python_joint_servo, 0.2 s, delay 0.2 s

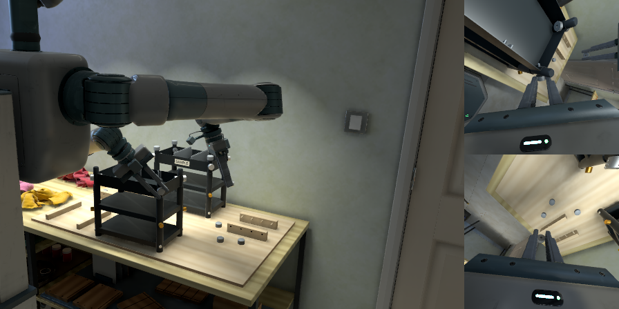R joints 89 36 -106 100 72 -89 -65, 636 -278 1029, 11 -33 -94, 75 64 -14, 19. L joints 55 11 -89 133 21 -95 157, 428 -128 1027, 48 -43 -76, 57 -50 65, 23. Torso joints 866. Base. Camera -626 -879 1511, 87 41 -26, 44 -90 5
right.servo_j([1.557, 0.636, -1.842, 1.748, 1.263, -1.558, -1.143])
right.gripper.move(0.019)
left.servo_j([0.960, 0.188, -1.558, 2.316, 0.359, -1.651, 2.744])
left.gripper.move(0.023)
torso.move(0.866)
base.move(0.000, 0.000, 0.000)

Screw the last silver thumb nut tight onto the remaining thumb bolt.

right.servo_j([1.632, 0.481, -1.742, 1.700, 1.613, -1.761, -0.589])
right.gripper.move(0.000)
left.servo_j([0.956, 0.190, -1.565, 2.310, 0.352, -1.643, 2.744])
left.gripper.move(0.000)
torso.move(0.870)
